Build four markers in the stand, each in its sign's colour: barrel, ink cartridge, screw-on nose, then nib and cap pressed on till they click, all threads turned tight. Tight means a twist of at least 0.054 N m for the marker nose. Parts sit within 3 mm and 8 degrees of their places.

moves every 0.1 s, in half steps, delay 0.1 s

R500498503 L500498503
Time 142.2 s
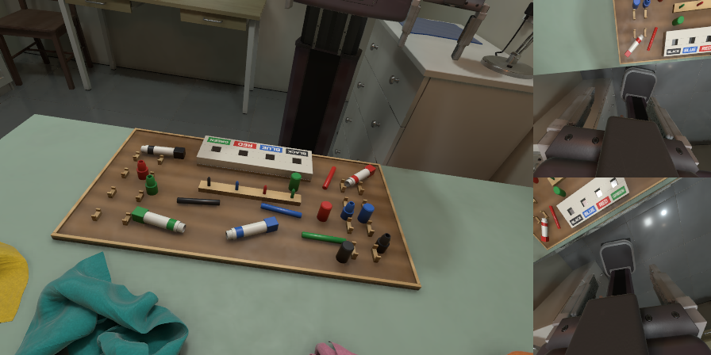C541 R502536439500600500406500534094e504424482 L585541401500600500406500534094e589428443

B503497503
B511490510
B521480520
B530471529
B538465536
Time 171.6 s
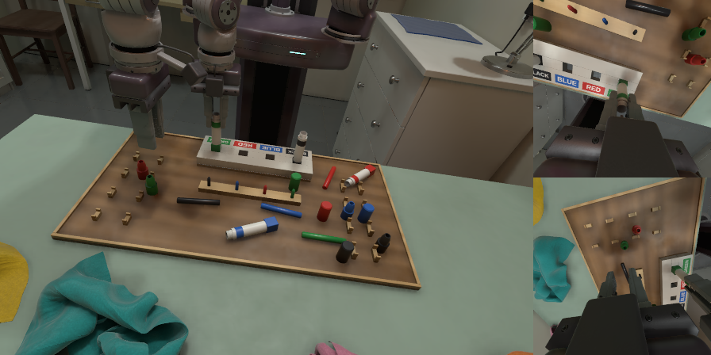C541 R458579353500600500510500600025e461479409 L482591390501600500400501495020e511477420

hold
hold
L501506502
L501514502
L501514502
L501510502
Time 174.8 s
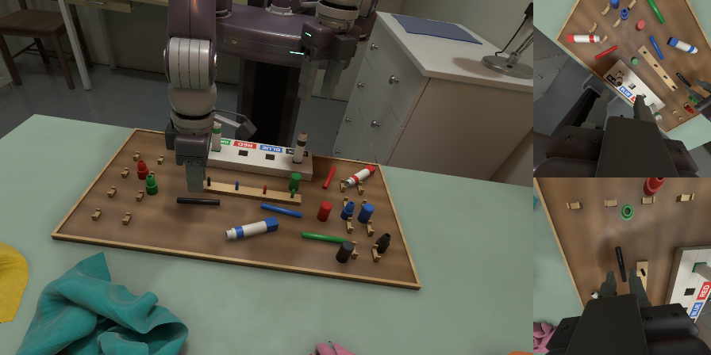C541 R477601352500600500494500600025e471493401 L531564383499600500414500449046e546455428

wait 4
R498498501 L498500501
hold
L498498501
hold
hold
R498516501
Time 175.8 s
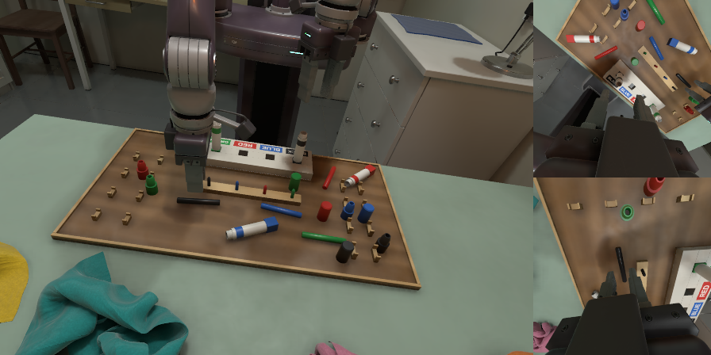C541 R477601352500600500494500600025e471493401 L530564383500600500414500449046e545455428

R497536500498500501500
R497546500
R498548501
R498536501
R500522503
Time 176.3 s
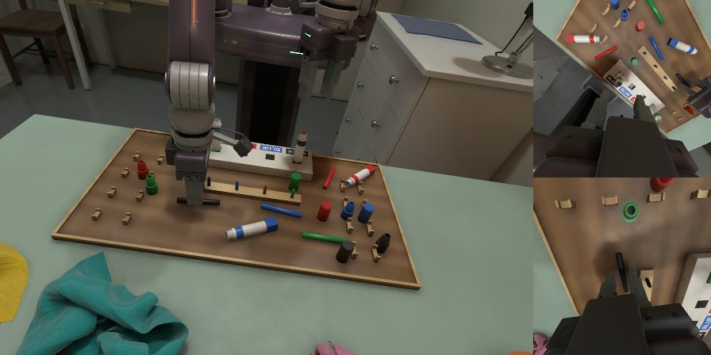C541 R477610352500600500494500600025e471500398 L530564383500600500414500449046e545455428

R501510502
R501502502
hold
R500498503500500500475
hold
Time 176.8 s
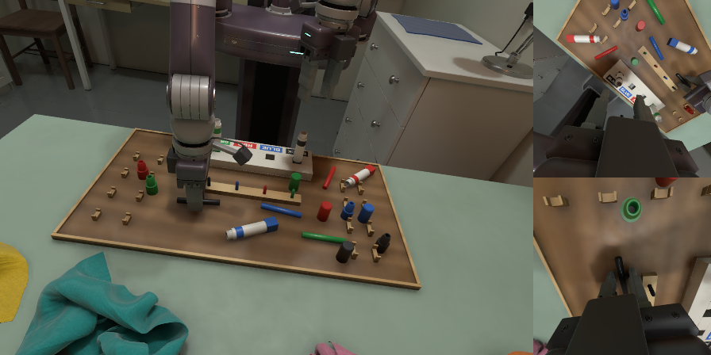C541 R477614352500600499494501600025e472503397 L530564383500600500414500449046e545455428

hold
hold
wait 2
R501474504 L481490505495512519489
R505448509499500496500 L459478509490526539500
R515422529494498479500 L450470514483532549500
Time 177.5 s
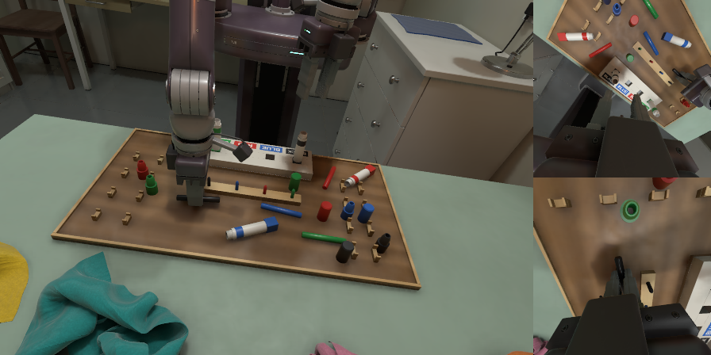C541 R477610352500600499494501600011e472501398 L527563383490599498411490455035e546454429

R527408550492498463500 L444466513478536556500
R532402567489498453500 L441464509472536558500
R537404573486496447500 L439466507467534559500
R537406576486496447500e459424565 L437474504466530554500
R538408574486496447500e464440564 L439484500467524546500e502512483
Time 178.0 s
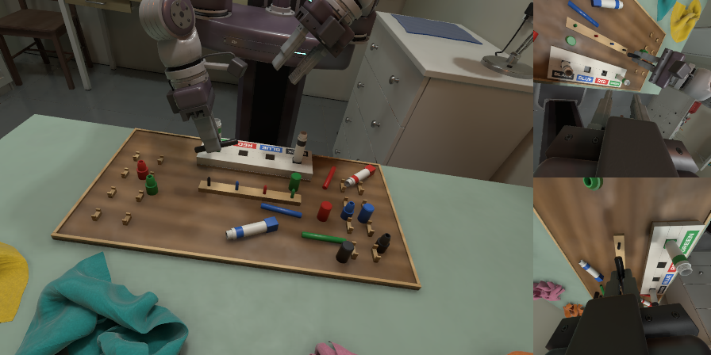C541 R485585368537592489495514599011e464477413 L512555386441580487420440492035e552452434

R533416565486498453500 L455500497477512529500e493518462
R528428555486498460500 L473510498491504512500
R520448538491498472500 L487508500
R511470524496498482500
R507484512498500491500
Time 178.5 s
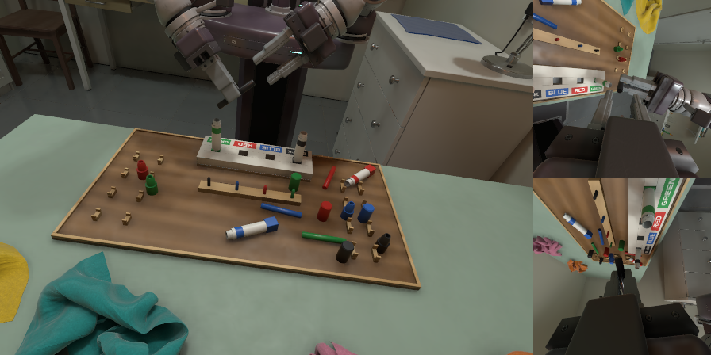C541 R492567382566572480501526596011e458465427 L503556385428567484431427506035e551456427

R504494505
hold
hold
hold
L486512498498500501500
L472524497497498502500
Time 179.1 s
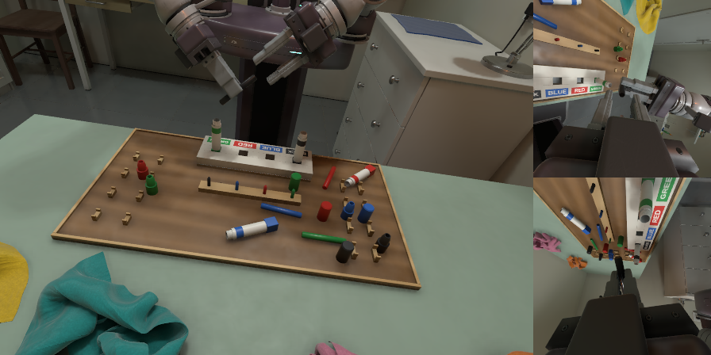C541 R492566383568571480501527596011e457464428 L503556385427567484432427506035e551456427

L472524497
L478518497
L487508500
hold
hold
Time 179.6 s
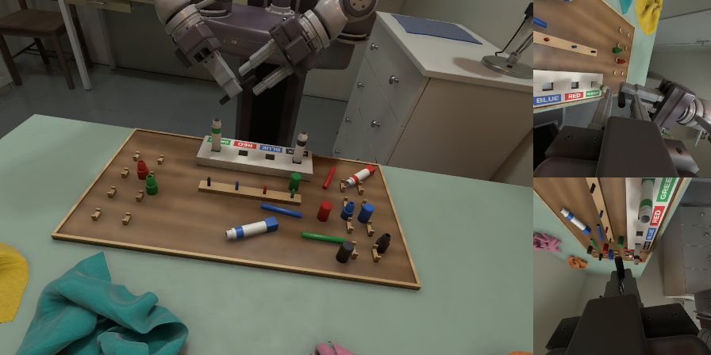C541 R492566383568571480501527596011e457464428 L497561384427566482432427507035e547460422

L501498502501500502465
hold
hold
hold
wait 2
R500500503500500500523
